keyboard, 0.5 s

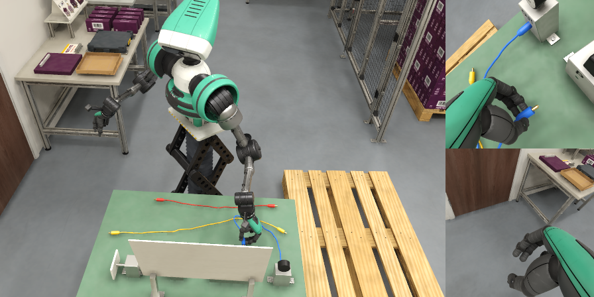R -588 1243 1522, -20 95 -25, -51 12 85, 27, tips 15 26 125, 24 68 126, 6 68 125, -10 40 66, -21 39 60. L 123 1321 946, -43 90 -2, -90 -42 7, 8, tips 16 -38 123, 24 -62 125, 5 -60 124, -10 -43 56, -22 -42 51. Base. Camera 1380, 2 66 75, 100 -3 0

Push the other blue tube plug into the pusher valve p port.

R> x1 L> d3 f1 q1 x8
